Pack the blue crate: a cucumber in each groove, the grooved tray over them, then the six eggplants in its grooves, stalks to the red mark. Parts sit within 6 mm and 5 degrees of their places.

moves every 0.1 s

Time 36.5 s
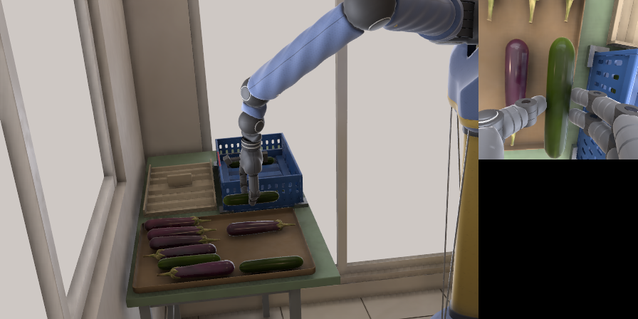C522 R492700663491598519485480597029t500474676i515525678m485525678e574550596

R507455525495500514500e514471500
R508462535495501515500e505477506
R508471545495501513500e491484514
R507478550495500510500e478488522
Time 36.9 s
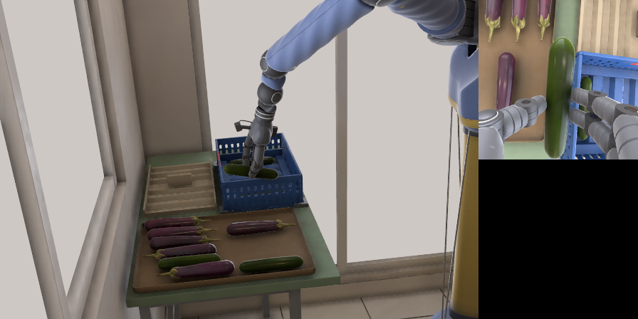C522 R495684677472595512489485598029t500474676i515525678m485525678e577538598

R507488552495500506500e466492532
R507495553495500502500e459495539
R507503553496500497500e454499545
R506509551497500492500e452504549
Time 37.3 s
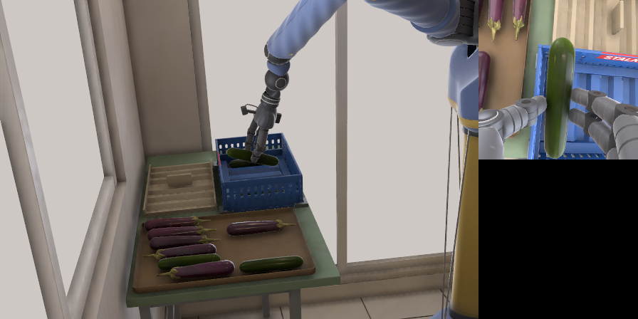C522 R497682699468595505490491599029t500474676i515525678m485525678e561534614

R505518547497500488500e452513550
R505527542497500486500e454522548
R503535534498501485500e458530544
R502540526499501485500e464532538
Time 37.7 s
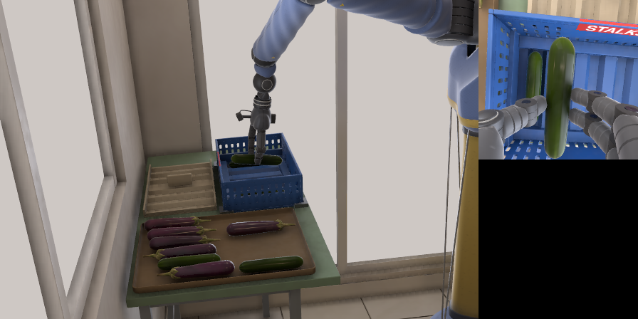C522 R499694716488599501489498599029t500474676i515525678m485525678e542541634

R502538515499501488500
R502530507499500493500
R502515502500500497500
hold
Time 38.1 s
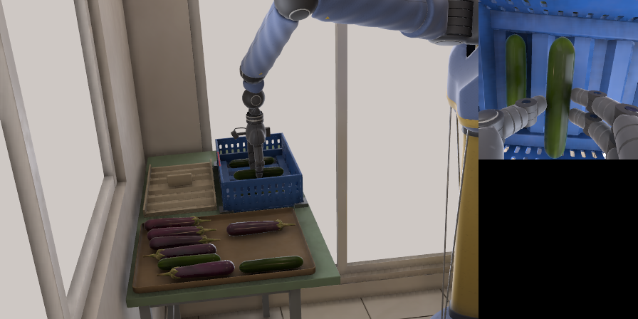C522 R499708721500600500489500599029t500474676i515525678m485525678e535551643

hold
hold
R498507501
R497515500
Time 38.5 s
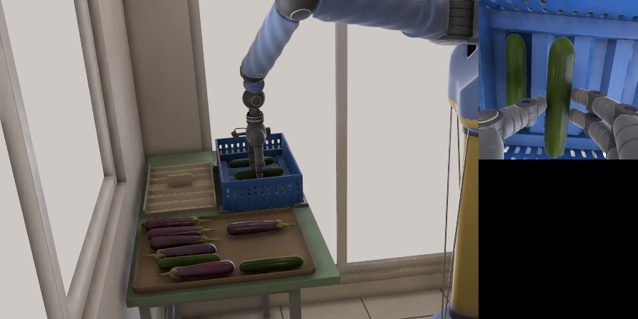C522 R499709721500600500490500599029t500474676i515525678m485525678e534552643

R498519500
R500518500
R501514500
R501509500
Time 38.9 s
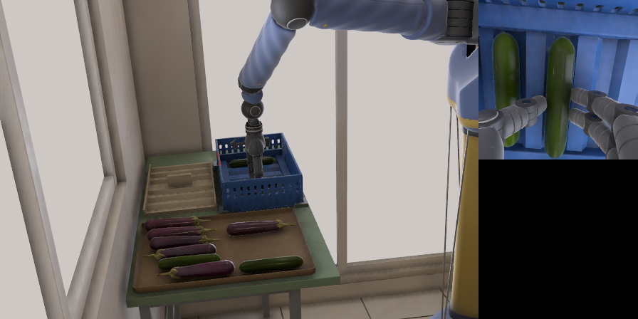C522 R498717720500600500490500599029t500474676i515525678m485525678e532557645

R502504500
hold
hold
hold
Rt500504499i500497499m500497499
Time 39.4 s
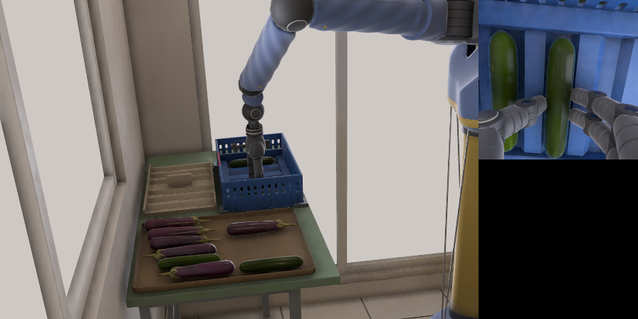C522 R498719720500600500490500599029t500474676i515525678m485525678e532558645

Rt500499500i500499500m500499500
Rt500498500i500502500m500502500
Rt500497500i500503500m500503500
Rt500497500i500504500m500504500
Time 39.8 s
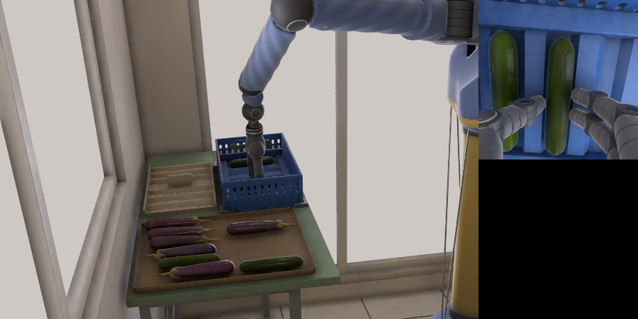C522 R498719720500600500490500599034t500471677i515527678m485527678e532558645

Rm500503500
hold
hold
R501490501
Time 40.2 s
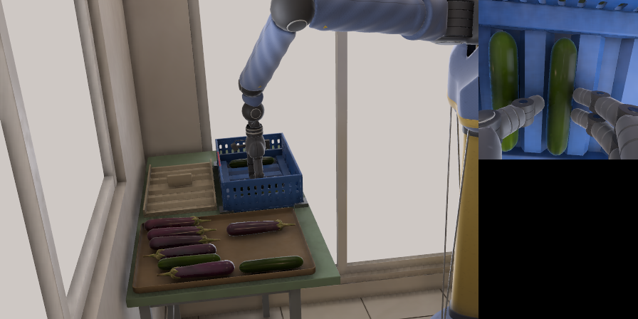C522 R498719720500600500490500599037t500469677i515529678m485529678e532558645

R501475501e503486501
R502460496499500504500
R503451489498500511500
R505452478498500516500
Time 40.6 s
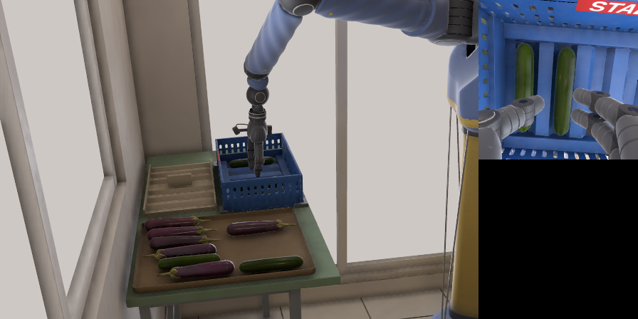C522 R498702717490599499490500599037t500469677i515529678m485529678e537547640

R506459467498500518500
R506469458497500519500e530474469
R506478453497500519500e531481468
R506484451497500519500e532490464
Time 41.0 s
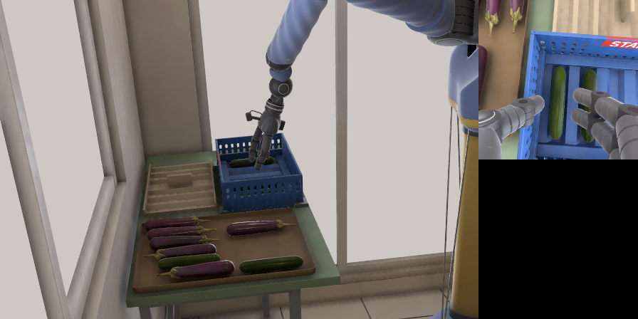C522 R500690698463593495490501599037t500469677i515529678m485529678e551535626

R507489448497500519500e534500458
R507493446497500518500e538509453
R507496445497500516500e544517447
R506498444497500514500e551523444
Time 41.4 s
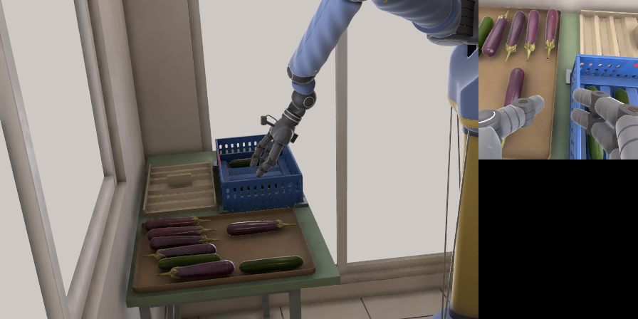C522 R501687675441581492489502599037t500469677i515529678m485529678e568536606

R506500444498500511500e557525445
R506503445498500506500
R505504445
R504505445499500499500e549510470
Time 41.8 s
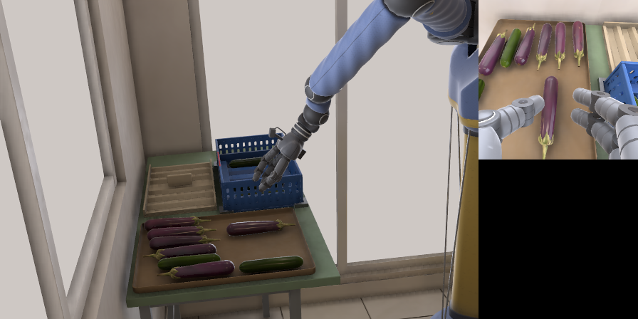C522 R502689653436576490489504599037t500469677i515529678m485529678e592544586

R504505445500500496500e540500481
R503506446500500493500e528493490
R503508445500500491500e518492496
R502509445500500489500e519502492
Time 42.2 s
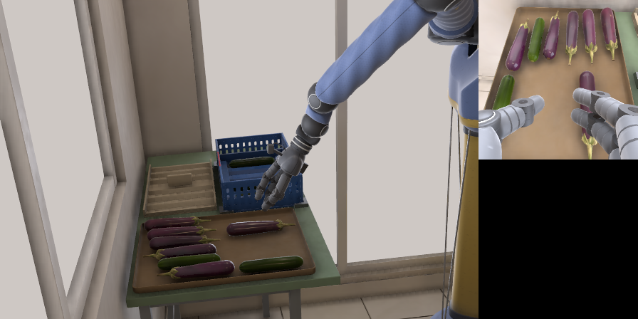C522 R503693626444583490490505599037t500469677i515529678m485529678e606541580

R503510445500499487500e518512489
R504512446501499487500e508509494
R503514447501500487500e504514494
R503516453500500489500e503524492
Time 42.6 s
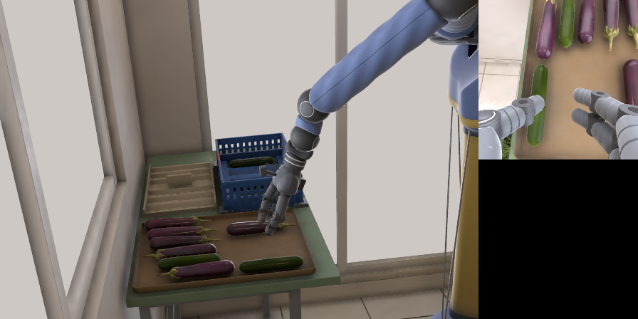C522 R504700603461592491491506599037t500469677i515529678m485529678e613545576

R503517464500500492500e501526492
R502513477499500495500e498523494
R501505490
hold
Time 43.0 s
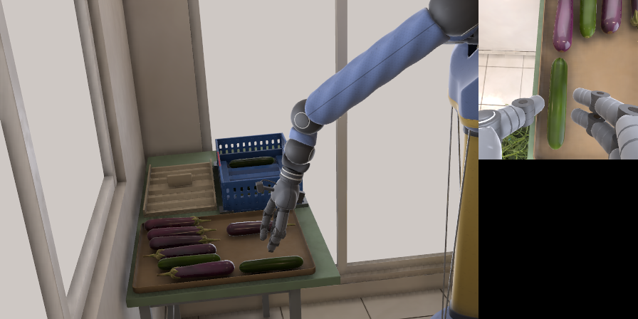C522 R505705594467594491492506599037t500469677i515529678m485529678e615554573

hold
hold
R500509502498499495500t500498500i500502500m500502500
R498520503497498490500
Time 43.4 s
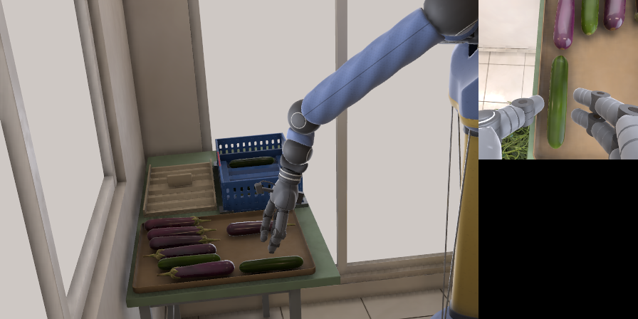C522 R505706595469595490491508599038t500469677i515530678m485529678e612554574

R496527503497498488500e455520513
R497528501496499489500e465532508
R501523500497499493500e479532503
R502515500t500501500i500499500m500499500
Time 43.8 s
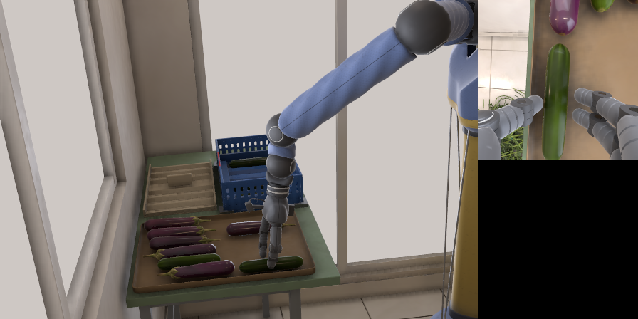C522 R504719595484598485490514599041t500468677i515531678m485531678e599564577

R503506498
R502501499500500500500
R501498499
hold
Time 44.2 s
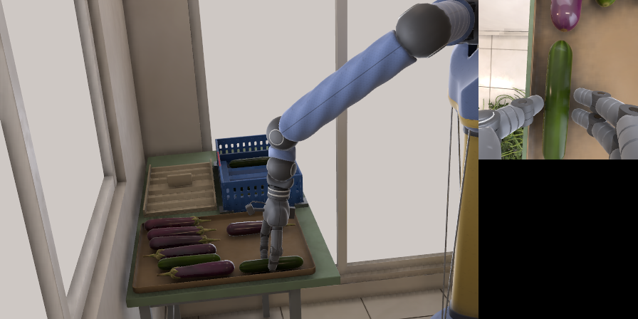C522 R504720594484598485490514599039t500468677i515530678m485530678e598566577

hold
Rt500505500i500496500m500496500
Ri500495500m500495500
R502498501t500505500i500495500m500495500
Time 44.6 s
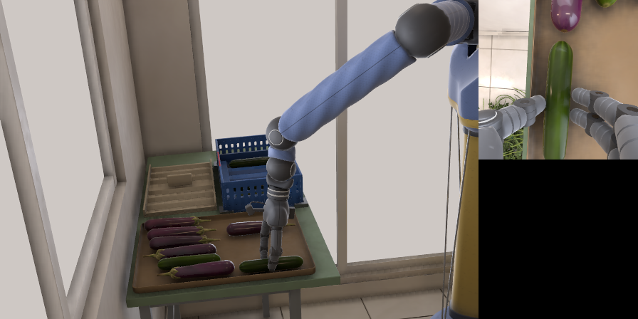C522 R504720594484598485490514599032t500472677i515527678m485527678e598566577

Rt500500499i500495500m500495500
Rt500499500i500495500m500500499
Rt500504499i500499499m500499499
Rt500508498i500499499m500498499
